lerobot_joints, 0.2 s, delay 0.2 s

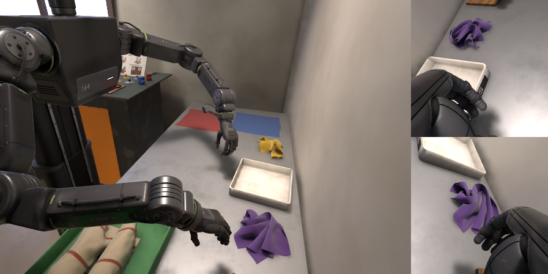R joints 24 39 -27 88 59 -59 -24, 548 -240 900, 1 2 -100, 77 64 2, 43, tips 13 12 104, 18 68 105, 3 68 105, -11 69 103, -23 70 92. L joints 70 47 -97 92 85 -43 2, 499 154 913, -26 0 -96, -69 70 19, 32, tips 13 -17 104, 18 -61 105, 3 -62 105, -10 -62 102, -23 -64 92. Torso joints 831. Base. Camera 627 -607 1383, -21 85 -48, 97 26 3
{"right_j1.pos": 23.9, "right_j2.pos": 38.7, "right_j3.pos": -27.0, "right_j4.pos": 87.9, "right_j5.pos": 58.6, "right_j6.pos": -58.8, "right_j7.pos": -23.6, "right_grip.pos": 53, "right_thumb_x.pos": 12.6, "right_thumb_y.pos": 12.3, "right_thumb_z.pos": 104.2, "right_index_x.pos": 17.5, "right_index_y.pos": 67.6, "right_index_z.pos": 105.4, "right_middle_x.pos": 3.4, "right_middle_y.pos": 67.7, "right_middle_z.pos": 105.2, "right_ring_x.pos": -10.6, "right_ring_y.pos": 68.6, "right_ring_z.pos": 102.6, "right_little_x.pos": -23.5, "right_little_y.pos": 70.5, "right_little_z.pos": 91.9, "left_j1.pos": 70.1, "left_j2.pos": 47.2, "left_j3.pos": -96.8, "left_j4.pos": 92.5, "left_j5.pos": 85.0, "left_j6.pos": -42.9, "left_j7.pos": 1.9, "left_grip.pos": 40, "left_thumb_x.pos": 12.5, "left_thumb_y.pos": -17.2, "left_thumb_z.pos": 104.5, "left_index_x.pos": 17.9, "left_index_y.pos": -61.4, "left_index_z.pos": 105.0, "left_middle_x.pos": 3.1, "left_middle_y.pos": -62.1, "left_middle_z.pos": 105.3, "left_ring_x.pos": -10.2, "left_ring_y.pos": -62.1, "left_ring_z.pos": 101.8, "left_little_x.pos": -23.2, "left_little_y.pos": -63.9, "left_little_z.pos": 91.8, "t1.pos": 830.6, "forward.pos": 0.0, "left.pos": 0.0, "turn_left.pos": 0.0}

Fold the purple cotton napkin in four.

{"right_j1.pos": 35.3, "right_j2.pos": 26.8, "right_j3.pos": -33.2, "right_j4.pos": 67.4, "right_j5.pos": 62.8, "right_j6.pos": -57.8, "right_j7.pos": -41.6, "right_grip.pos": 55, "right_thumb_x.pos": 12.7, "right_thumb_y.pos": 10.8, "right_thumb_z.pos": 104.3, "right_index_x.pos": 17.6, "right_index_y.pos": 67.9, "right_index_z.pos": 105.4, "right_middle_x.pos": 3.4, "right_middle_y.pos": 68.0, "right_middle_z.pos": 105.1, "right_ring_x.pos": -10.6, "right_ring_y.pos": 69.3, "right_ring_z.pos": 102.5, "right_little_x.pos": -23.6, "right_little_y.pos": 70.0, "right_little_z.pos": 92.1, "left_j1.pos": 70.1, "left_j2.pos": 47.3, "left_j3.pos": -96.8, "left_j4.pos": 92.5, "left_j5.pos": 85.0, "left_j6.pos": -42.9, "left_j7.pos": 1.9, "left_grip.pos": 40, "left_thumb_x.pos": 12.2, "left_thumb_y.pos": -16.5, "left_thumb_z.pos": 104.6, "left_index_x.pos": 17.9, "left_index_y.pos": -61.9, "left_index_z.pos": 105.2, "left_middle_x.pos": 3.0, "left_middle_y.pos": -61.9, "left_middle_z.pos": 105.4, "left_ring_x.pos": -10.2, "left_ring_y.pos": -62.1, "left_ring_z.pos": 101.8, "left_little_x.pos": -23.8, "left_little_y.pos": -63.9, "left_little_z.pos": 91.6, "t1.pos": 830.6, "forward.pos": -0.1, "left.pos": 0.0, "turn_left.pos": 0.0}
